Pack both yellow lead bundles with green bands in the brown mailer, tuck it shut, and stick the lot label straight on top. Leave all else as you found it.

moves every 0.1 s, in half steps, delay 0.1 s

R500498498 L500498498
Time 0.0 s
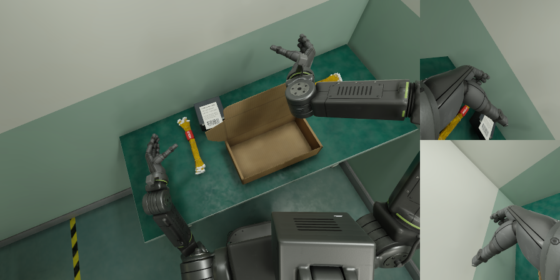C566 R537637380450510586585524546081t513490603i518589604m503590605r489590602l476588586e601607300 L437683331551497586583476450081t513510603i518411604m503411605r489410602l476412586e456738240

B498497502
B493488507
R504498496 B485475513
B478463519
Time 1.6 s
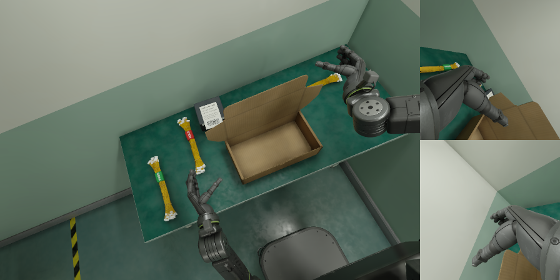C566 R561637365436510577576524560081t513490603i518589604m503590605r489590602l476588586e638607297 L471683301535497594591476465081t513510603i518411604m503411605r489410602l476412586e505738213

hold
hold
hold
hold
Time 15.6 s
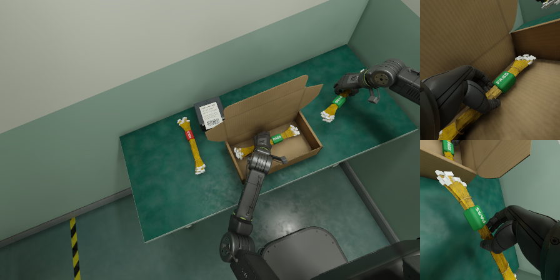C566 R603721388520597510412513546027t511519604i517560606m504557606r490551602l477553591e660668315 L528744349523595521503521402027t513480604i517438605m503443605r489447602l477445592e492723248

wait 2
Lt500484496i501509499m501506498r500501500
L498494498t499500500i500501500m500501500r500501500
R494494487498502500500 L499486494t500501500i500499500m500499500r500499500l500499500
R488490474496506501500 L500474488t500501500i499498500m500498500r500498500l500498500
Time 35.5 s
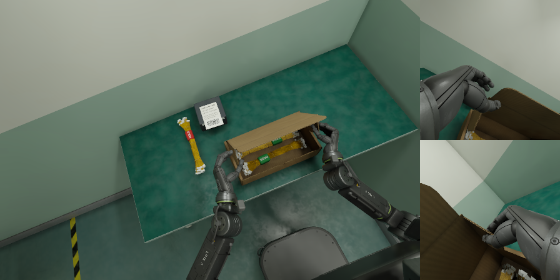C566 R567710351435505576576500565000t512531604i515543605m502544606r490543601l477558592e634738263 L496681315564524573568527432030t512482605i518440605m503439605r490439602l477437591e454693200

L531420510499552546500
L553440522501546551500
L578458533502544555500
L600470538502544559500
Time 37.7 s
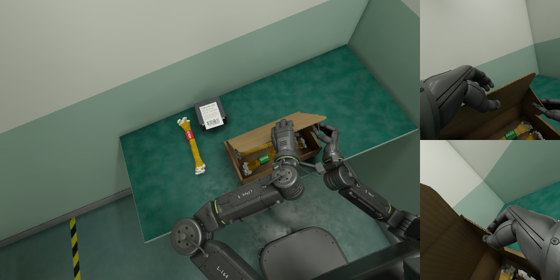C566 R567710351435505576576500565000t512531604i515543605m502544605r490543601l477558592e634738263 L540679331533578553524547415028t512480604i518440605m503440605r490439602l476438591e464677257

L497500495i500504500m500505500r500505500l500506500
L497500495t500497500i500504500m500505500r500505500l500505500
Lt500496500i500504500m500505500r500505500l500505500
Lt500496500i500504500m500505500r500505500l501505500
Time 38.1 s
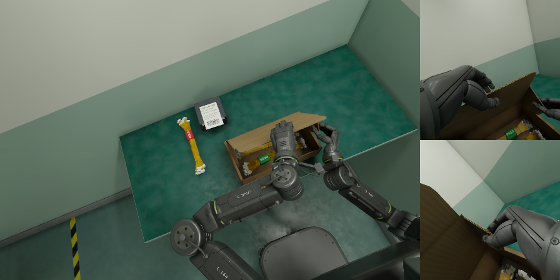C566 R567710351435505576576500565000t512531604i515543605m502544605r490543601l477558592e634738263 L539679331533579552525546415017t513476604i518445605m503446605r490446602l476446591e464677256

Lt500496500i500504500m500505500r500505500l501505500
Lt500496500i500504500m500505500r500505500l500504500
Lt500496500i500504500m500505500r500505500l500504500
L501502494504500501500t500496500i500504500m500500499r500505500l500504500
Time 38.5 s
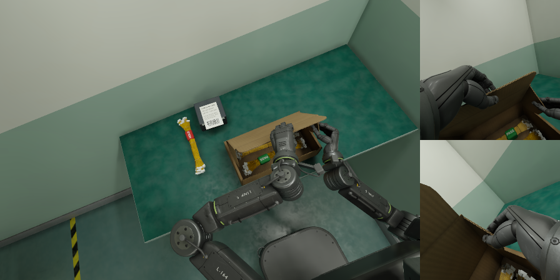C566 R567710351435505576576500565000t512531604i515543605m502544605r490543601l477558592e634738263 L539679331533579552524546415008t513471604i518450605m503452605r490452602l477451591e464677256

L501504490512500504500t500495500i500505500m500499500r500505500l500504500
L504510484521502509500t500495500i500505500r500501500l500503500
L507516481529502512500t500495500i500505500r500500499
L507522477536504515500t500497499i500502499m500501500r500503499e497534479
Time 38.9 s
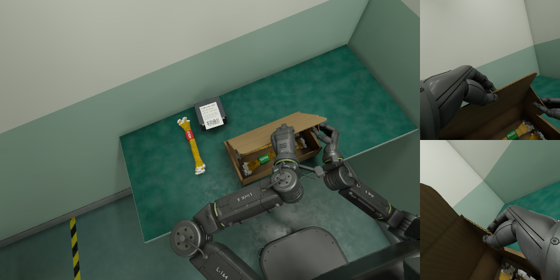C566 R567711351435505575576500565000t511531604i515543605m502544605r490543601l477558592e634738263 L539680330531576558523553418002t513467605i518454606m503451605r489454603l477455591e463680255

L510526475540504518500t501492496i499505497m500502499r500503499
L510530475542504520500t501487494i499509496m500504498
Rt503513496m501493496 L509530477542502520500t501487494i499510496r501503499
L507534479542502520500i499511496r501504499l500501500
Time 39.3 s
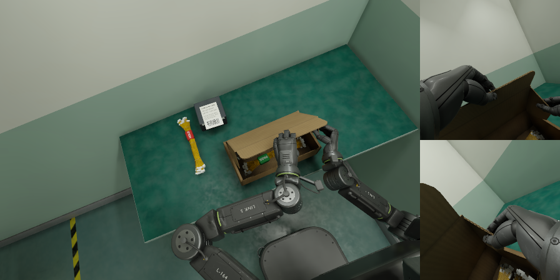C566 R567711351434505575575500566000t510531604i514542605m502543605r490543601l477558592e634738263 L540683327526566571516570430000t513464604i518453606m503453605r489455603l477456591e463685252

L507536481542502520500t501489496
L508538485540502520500e506550471
L508540489540502520500e508546473
L507542493540502520500e510542475
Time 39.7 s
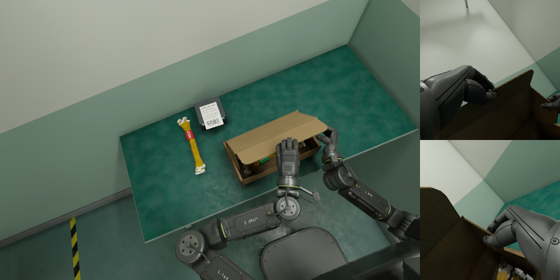C566 R567711351434505575575500566000t510531604i514542604m502543605r490543601l477558592e634738263 L541687324519547586505587451000t513463603i518452606m503453605r490455603l477457592e464695246

L505544495540500520500e509542477
Rt505514495i502489495 L502546498540500520500
L502544500540500520500
L499542504540500520500
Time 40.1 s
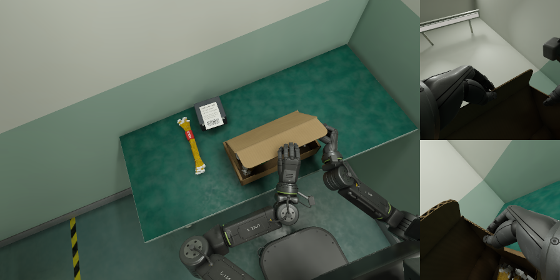C566 R567711351434505575575500566000t510531604i515542605m502543605r490543601l477558592e634738263 L542693323515528595495596473000t513464604i518452606m503453605r490455603l477457592e465702242

Ri501490496 L499540506538500520500
L499534506530500516500
L499526506521500511500
Ri499492496 L499516504511500508500
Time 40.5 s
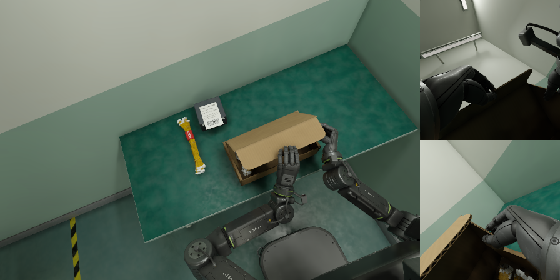C566 R567711351434505575575500566000t511531604i518542605m502543605r490543601l477558592e634738263 L541698324513509599484599493000t513465604i518453606m503453605r490455603l477457592e467705241

hold
hold
hold
hold
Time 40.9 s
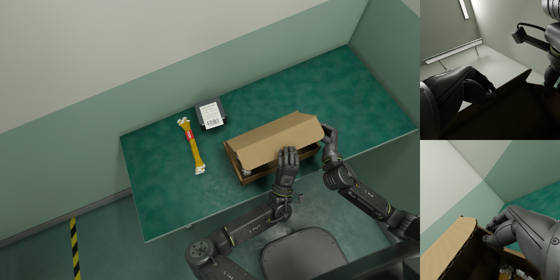C566 R567711351434505575575500566000t511531604i518543605m502543605r490543601l477558592e634738263 L541699324513506599482598497000t513465604i518453606m503453604r490455603l477457592e467705241

Rt502507498i500495498m501497498 Lt500490496i500509496
Rt500499500i500499500m500499500 Lt500492497i500509497m500501500
Ri500501500m500501500r500501500l500501500 Li499508497
Rt500498500i500501500m500502500r500502500l500502500 Lt500492497
Rt500498500i500502500r500503500l500503500 Lt500493497
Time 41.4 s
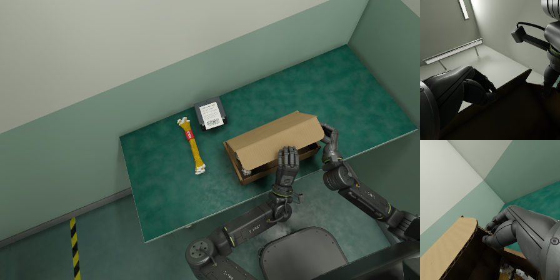C566 R567711351434505575575500566003t511529604i518545605m502545606r490544601l477559592e634738263 L541699324513506599482598497000t513465604i517453606m503453605r490455603l477457592e467705241

Rt500497500i500502500m500502500r500503500l500504500 Li500507497
Rt501492500i500511500m500510500r500507500l500508500
Rt501494500i500512499m500511499r500509501l500505500 Lt500493498
Rt501497500i500509499m501508499r500508501l500502500
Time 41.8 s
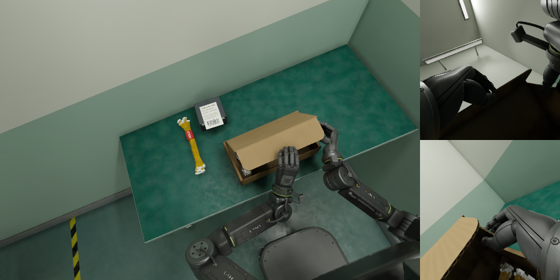C566 R566711350434505575575500566018t512523604i518553605m502553605r490551601l477566592e634738263 L541699324513506599482598497000t513466604i518453605m503453605r490455603l477457592e468705242

Ri500503500r500505501l500498500 Li499508498
Rm501500500l500496500
Ri500499501l500496500
R507504495502494498500l500495500
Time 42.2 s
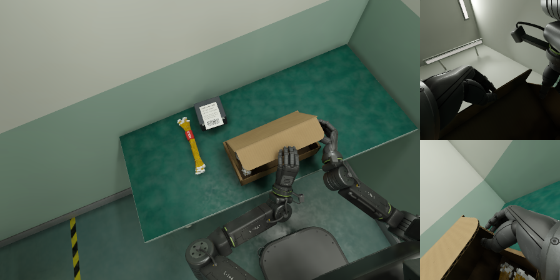C566 R566711350434505575575500566021t512523604i518556605m503556605r490555602l477562592e634738263 L541699324513506599482598497000t513466604i518454606m503453605r490455603l477457592e467705241

R514508490507484495500l500496500
R525518479512470490500l500497500
R535526469518456484500
R541528467523444479500e633454475
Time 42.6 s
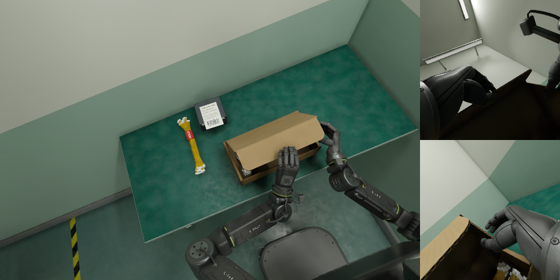C566 R569713348424505565565492576020t512523604i518556606m503556605r490556602l477558592e646735262 L541699324513506599482598497000t513466604i518454606m503453605r490456603l477457592e467705241

R542520476528438476500e612456467
R537506493532438474500e580462479
R531488512536440473500e557466508
R522474529540442473500
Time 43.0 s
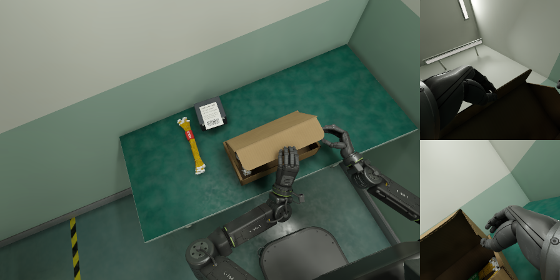C566 R575715345407508536533471590021t512523604i518556606m503556605r490556602l477558592e662728259 L541699324513506599482598497000t513466604i517454606m503453605r490456603l477457592e467705241

R518466541542444472500
R512464546543446470500
R505464551545450468500e494472588 Li500507497m500499500r500502499
R490464557546456464500e480472600
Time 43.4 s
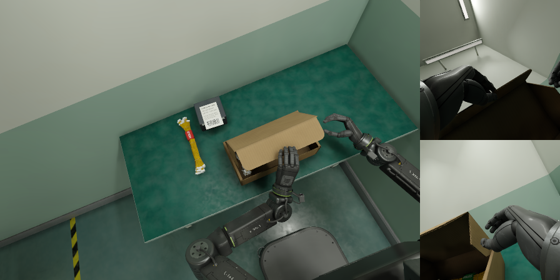C566 R577711350402517512502449586020t512523604i518556606m503556605r490556602l477558592e665725266 L541699324513506599482598497000t512466604i517454606m503453605r490456603l477457592e467705241

R475466565550462461500e464468610
R462468571552468459500 Lm500502499
R455468574555470457500
R450472570553470457500
